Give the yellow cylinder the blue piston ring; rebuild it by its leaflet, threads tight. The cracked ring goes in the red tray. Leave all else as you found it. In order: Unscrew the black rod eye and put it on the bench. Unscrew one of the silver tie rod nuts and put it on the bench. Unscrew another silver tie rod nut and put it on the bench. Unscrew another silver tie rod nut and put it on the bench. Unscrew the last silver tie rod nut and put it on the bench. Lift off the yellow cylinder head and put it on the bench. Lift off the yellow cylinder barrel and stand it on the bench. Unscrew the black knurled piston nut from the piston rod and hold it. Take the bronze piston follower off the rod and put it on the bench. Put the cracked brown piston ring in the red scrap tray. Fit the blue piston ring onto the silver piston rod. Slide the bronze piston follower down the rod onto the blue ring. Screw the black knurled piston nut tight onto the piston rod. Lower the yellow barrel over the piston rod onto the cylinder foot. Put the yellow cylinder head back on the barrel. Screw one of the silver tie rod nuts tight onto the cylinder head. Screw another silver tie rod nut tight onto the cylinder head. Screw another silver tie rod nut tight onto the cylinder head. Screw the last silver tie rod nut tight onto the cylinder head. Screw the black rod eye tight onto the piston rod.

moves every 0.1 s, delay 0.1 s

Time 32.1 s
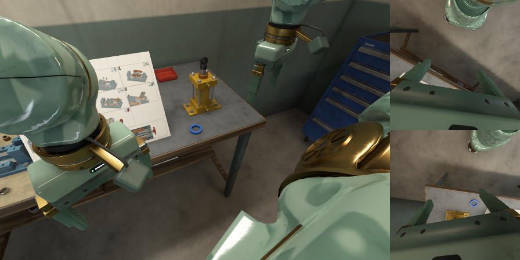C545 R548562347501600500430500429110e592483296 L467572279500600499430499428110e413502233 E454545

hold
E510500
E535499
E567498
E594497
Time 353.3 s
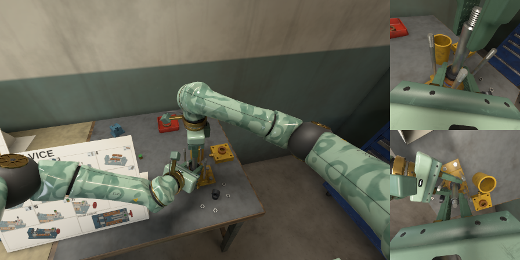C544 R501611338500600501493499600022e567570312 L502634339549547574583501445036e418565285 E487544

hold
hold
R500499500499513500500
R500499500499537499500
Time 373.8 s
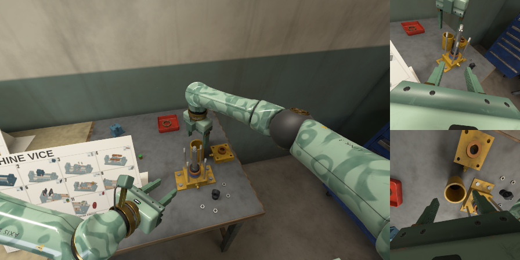C544 R503626365499600501568501427080e555563315 L480614306548549573584500445048e390554272 E487544

hold
hold
hold
R500507500
R500514499
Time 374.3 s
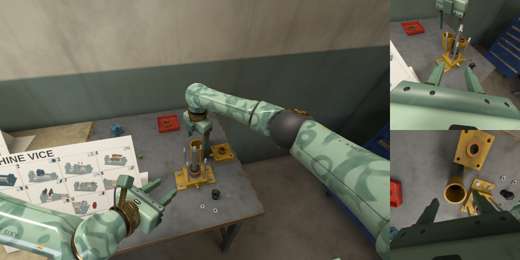C544 R503626366499600501568501427080e555564315 L480614306548549573584500445048e390554272 E487544

R500515499
R500513500
R500508500
hold
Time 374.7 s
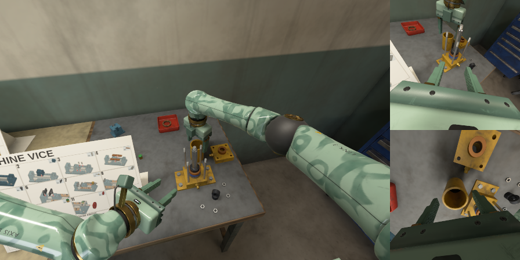C544 R503633366499600501568501427080e553566313 L480614306548549573584500445048e390554272 E487544

hold
R501499499500500500460
R501499499500500500460
R500500500500500500460
R500500500500500500490
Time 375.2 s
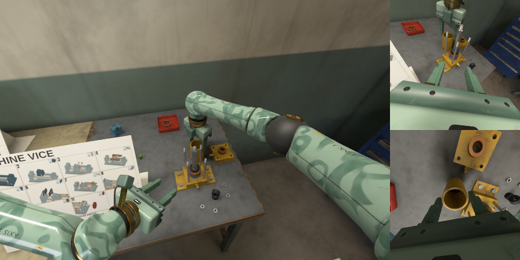C544 R503633365499600501568501427059e553567313 L480614306548549573584500445048e390554272 E487544

R500500500500500500490
R500500500500500500490
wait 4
R500485500500502500500
R500469500500505500500
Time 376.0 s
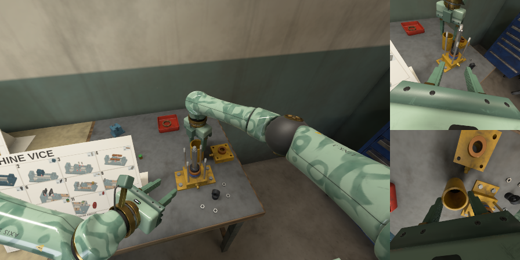C544 R503633365499600501568501426060e553566314 L480614306548549573584500445048e390554272 E487544

R499453500500508501500
R500444499500511500500e510471508
R500441500500512500500e508468507
R500443498500512500500e508469505
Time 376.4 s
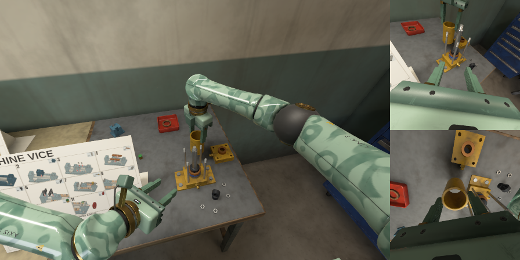C544 R503616365499600500559501419060e557558316 L480614306548549573584500445048e389554272 E487544

R498447489500511501500e511470505
R497449480501512500500e514470503
R497453470501512500500e518469501
R496458463500512501500
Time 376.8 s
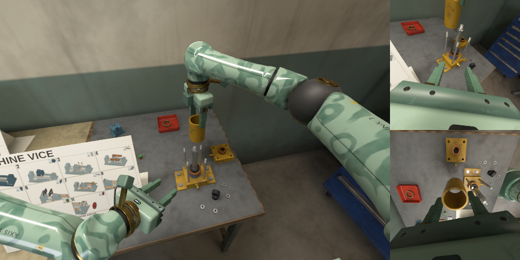C544 R503594360499600501543501410060e562546318 L480614306548549573584500445048e390554272 E487544

R496466459499511500500
R496476461499510500500
R497489470500508500500
R498502479500505500500
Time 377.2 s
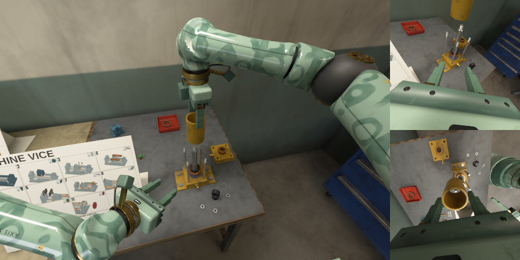C544 R502581344499600501527501404060e568534318 L480614306548549573584500445048e390554272 E487544

R499517489
R500531496500501500500
R500542498
R500547499
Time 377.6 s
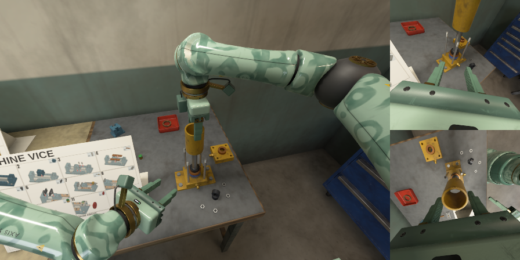C544 R501589338499600501523501403060e570538318 L480614306548549573584500445048e390554272 E487544

R500541499
R500530499
R500521499
R500513499
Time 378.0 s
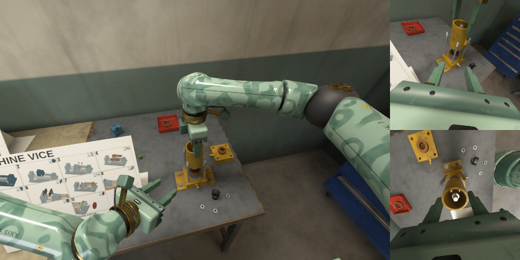C544 R501607338499600501523501403060e570551317 L480614306548549573584500445048e390554272 E487544

R500506499
hold
hold
hold
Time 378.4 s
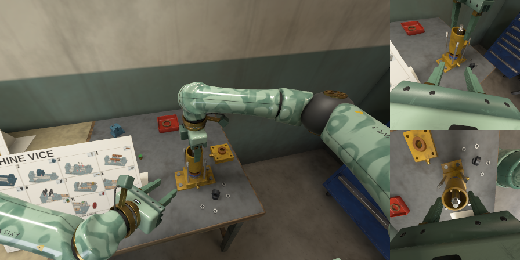C544 R501612338499600501523501403060e569553316 L480614306548549573584500445048e390554272 E487544

hold
R500503498500501500500
R500508498
R500508499
R500506499
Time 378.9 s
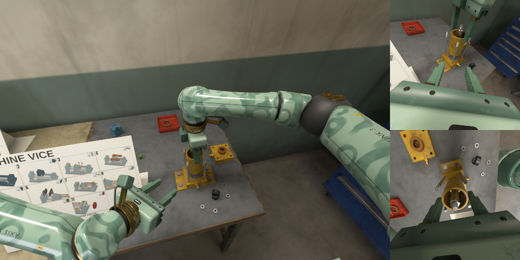C544 R501615338499600501522501402060e569555316 L480614306548549573584500445048e390554272 E487544

R500505499
R501504499
R501502499
R500499499
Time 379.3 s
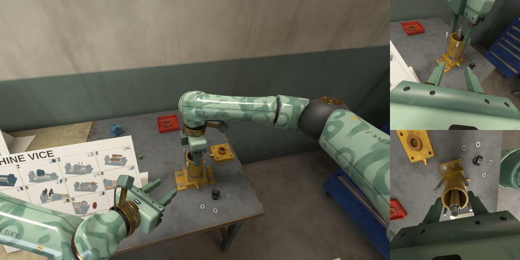C544 R501618338499600501522501402060e569557316 L480614306548549573584500445048e390554272 E487544

hold
hold
hold
R500503500
R500508501
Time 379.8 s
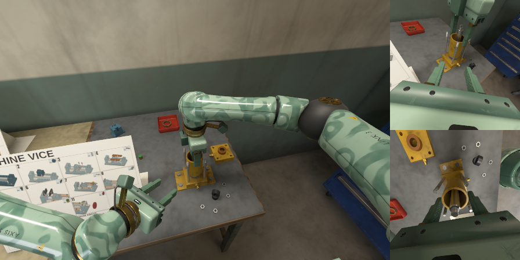C544 R501618338499600501522501402060e569557316 L480614306548549573584500445048e390554272 E487544

R500509500
R500508500
R500507500
R500506500500500500500
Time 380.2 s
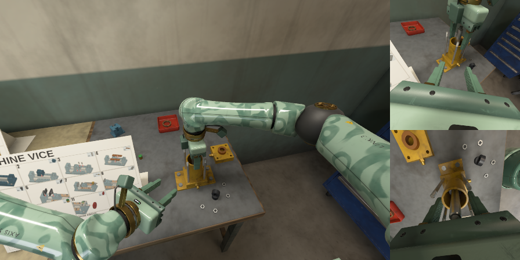C544 R501624338499600500522501402060e568560315 L480614306548549573584500445048e390554272 E487544

R500503500
hold
hold
R500501499500500500518
hold
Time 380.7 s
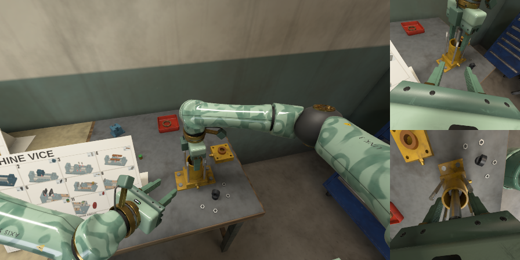C544 R501625338499600501522501402060e568561315 L480614306548549573584500445048e390554272 E487544

hold
hold
R501493500
R501481500
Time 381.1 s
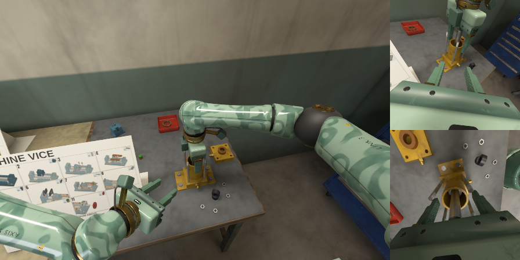C544 R501625338499600500522501402078e568561315 L480614306548549573584500445048e390554272 E487544

R502472501
R504469504
R508474508500500500528
R514481514
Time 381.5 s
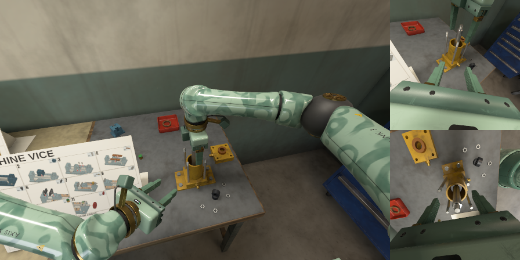C544 R503612340499600501522501402089e571553316 L480614306548549573584500445048e390554272 E487544

R522491521
R529501527
R533512529
R533519530
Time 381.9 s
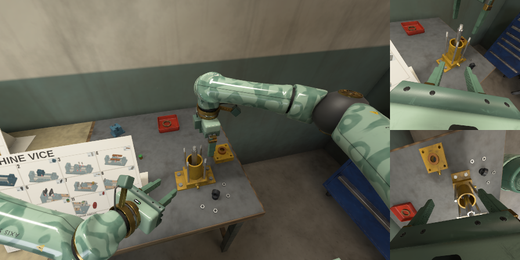C544 R515612351499600501522501402106e577554315 L480614306548549573584500445048e390554272 E487544

R531526528
R529531526
R525535522
R520538518
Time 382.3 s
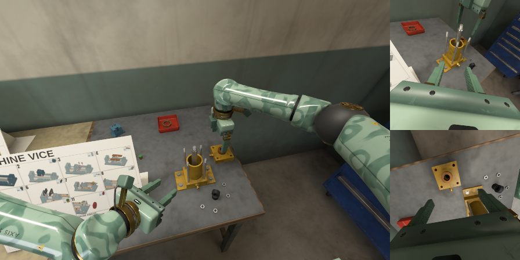C544 R527625363499600500522500402106e578561313 L480614306548549573584500445048e389554272 E487544

R515536513
R508529507
R503522503
R501517500
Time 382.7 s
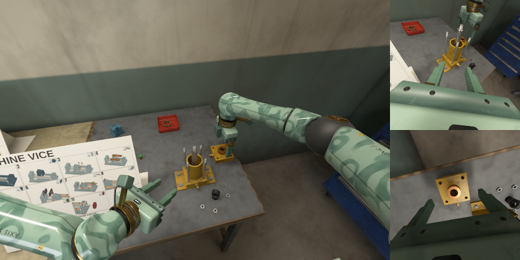C544 R532638367499600500522501402106e575567312 L480614306548549573584500445048e390554272 E487544

R500510499
R499504499
hold
hold
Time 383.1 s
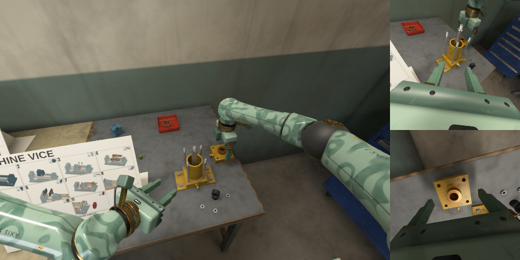C544 R532641367499600501522501402106e574569311 L480614306548549573584500445048e390554272 E487544

hold
hold
R501506501
R500513502
R499515501
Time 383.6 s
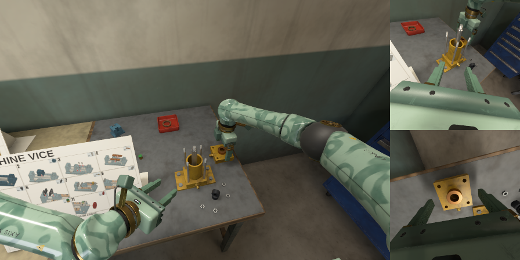C544 R532643368499600501522501402106e574569311 L480614306548549573584500445048e390554272 E487544

R499514500
R501514499
R500512499500500500500
R500507499
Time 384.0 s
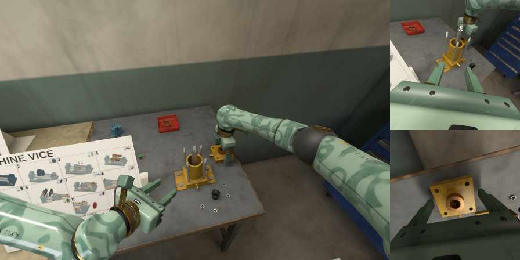C544 R532650368499600501522501402106e570572310 L480614306548549573584500445048e390554272 E487544

hold
hold
R501499500500500500460
R500499500500500500460
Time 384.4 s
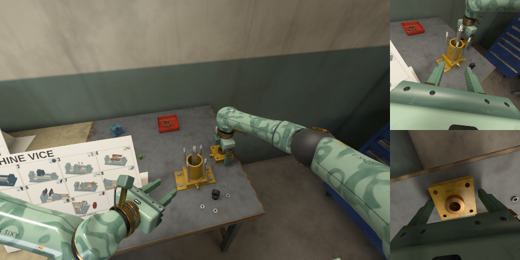C544 R532651368499600501522501402106e569573310 L480614306548549573584500445048e390554272 E487544

R500499500500500500460
R499500499500500500490
R500500499500500500490
R500500499500500500490
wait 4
R499486500500495500500
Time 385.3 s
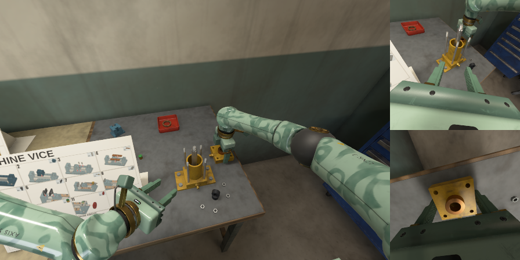C544 R532651368499600501522501402084e569573310 L480614306548549573584500445048e390554272 E487544

R499471499500488500500
R496454499501480500500
R492442494501473501500 L500499497
R487439490500470501500
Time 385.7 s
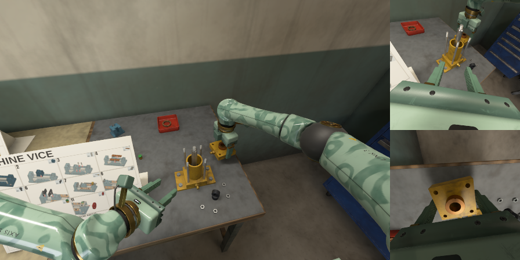C544 R531639366500600500544500410084e573570310 L480614306548549573584500445048e389554272 E487544

R483444487500469501500
R479448484501469501500
R477450481501470500500e501479506
R475452478500469500500e496479506
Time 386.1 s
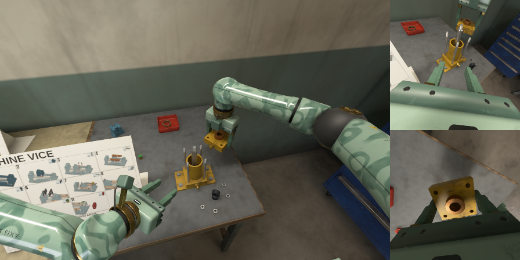C544 R524617359500600501580501440084e579561312 L480614306548549573584500445048e389554272 E487544

R473455476500469501500e493480506
R470458474500469501500e490481506
R470462472500470500500e487483506
R470470474501473501500e485487505
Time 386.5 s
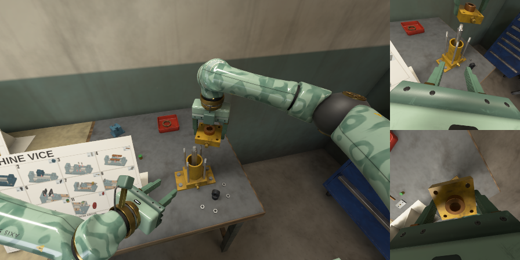C544 R512601348500600500599500484084e576553315 L480614306548549573584500445048e389554272 E487544

R473479476501477501500e486493503
R481491482500483500500e488498502
R488501488500488500500e492503501
R494506494500492500500e496507499
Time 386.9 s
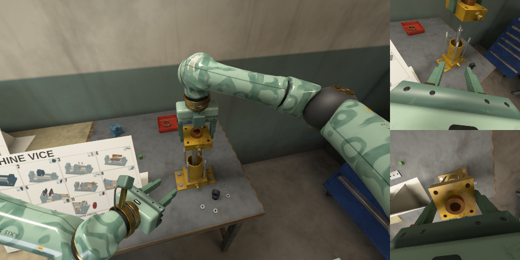C544 R502597340500600501599500515084e570551317 L480614306548549573584500445048e390554272 E487544

R498506496500495501500e499507499
R500502498e501503499
R500497498500499500500e500499500
Re499497501
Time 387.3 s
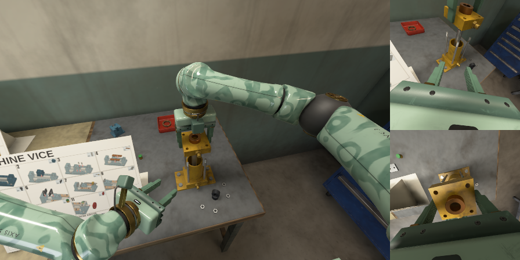C544 R501601339499600501598500521084e569555316 L480614306548549573584500445048e390554272 E487544

hold
hold
hold
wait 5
R500502498
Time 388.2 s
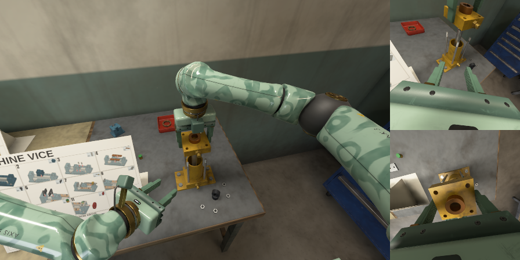C544 R501600338500600501598500522084e569554316 L480614306548549573584500445048e390554272 E487544

R500508498
R500509498500501500500
R500506499
R500506499
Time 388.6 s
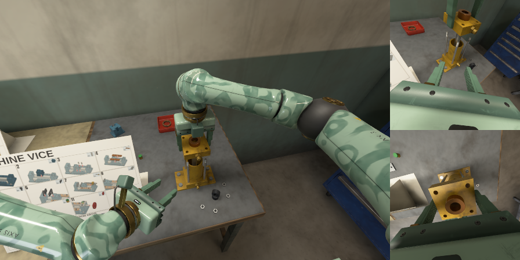C544 R501605338500600501598500521084e569557315 L480614306548549573584500445048e390554272 E487544

R500507499
R501508499
R501508499
R500505499
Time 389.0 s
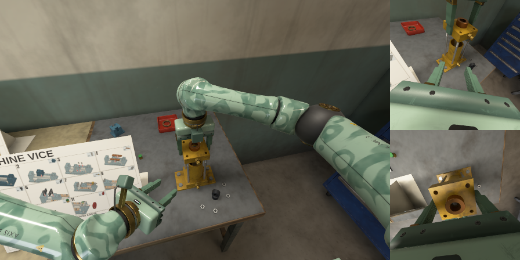C544 R501610338500600501598500521084e569561315 L480614306548549573584500445048e390554272 E487544

R500503499
R500500499
R500497499
hold
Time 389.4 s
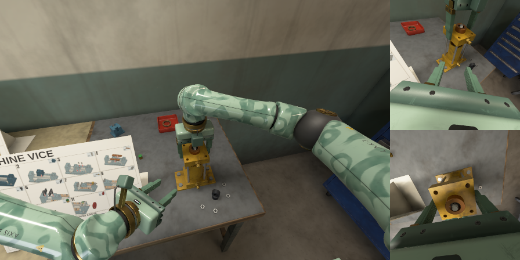C544 R501614338500600501598500521084e568563314 L480614306548549573584500445048e390554272 E487544

hold
R500502499
R500509499
R500509499
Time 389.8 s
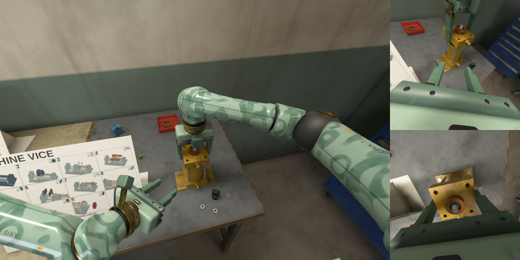C544 R501616338500600501598500521084e568564314 L480614306548549573584500445048e390554272 E487544

R500505500
R500504499
R500503499
hold
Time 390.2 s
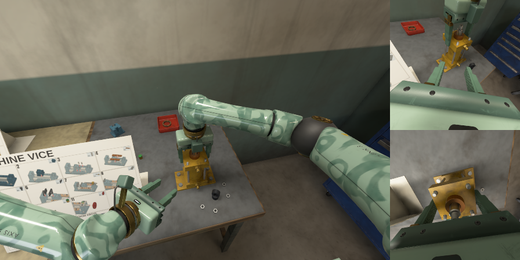C544 R501621338500600501598500521084e568567313 L480614306548549573584500445048e390554272 E487544

R500498499
hold
hold
R500502500500500501520
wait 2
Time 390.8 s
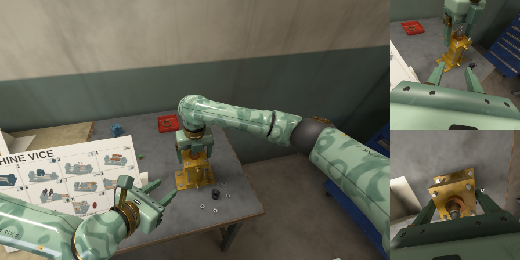C544 R501621339500600501598500521104e568568313 L480614306548549573584500445048e390554272 E487544

hold
R501493499
R501479499500502500500
R500467499500508500500
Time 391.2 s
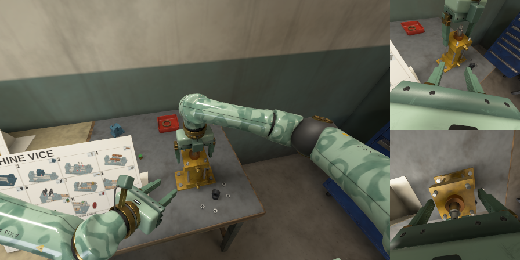C544 R501619339499600501598501521104e568567313 L480614306548549573584500445048e390554272 E487544

R500459500500518500500
R502462499500521500500
R504473498499517499500
R511485497499515500460
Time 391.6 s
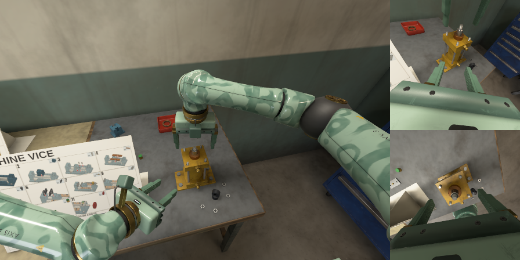C544 R501603338499600501600501496104e570556316 L480614306548549573584500445048e390554272 E487544

R521497494500517500460
R530510491500521500460
R536522489499526500460
R537531489499530500469
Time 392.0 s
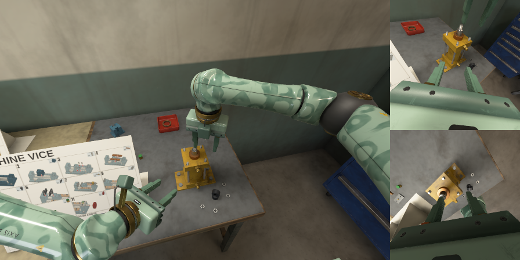C544 R512604335499600501594501467038e579553315 L480614306548549573584500445048e389554272 E487544

R535537490500531499500
R531541490500531499500
R525544491499531500500
R518546494500531500500
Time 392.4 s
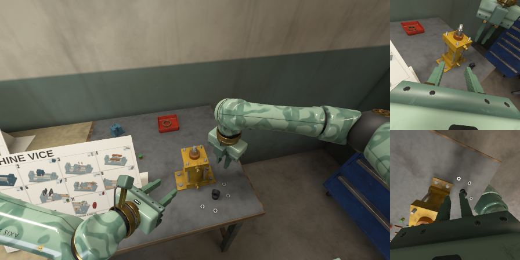C544 R527624330499600500563501422021e595561306 L480614306548549573584500445048e389554272 E487544

R510547497500529500500
R504543498500525500500
R501534499500520500500
R500524500500514500500
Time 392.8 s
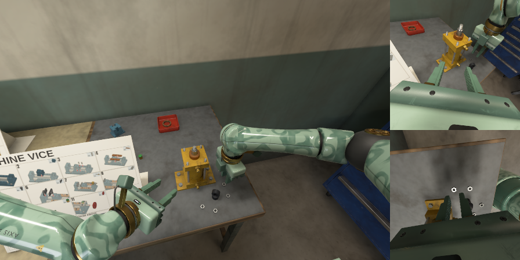C544 R530641329499600500531500405021e595569303 L480614306548549573584500445048e390554272 E487544

R499517500501507500500
R499511499501503500500
R500504499
hold
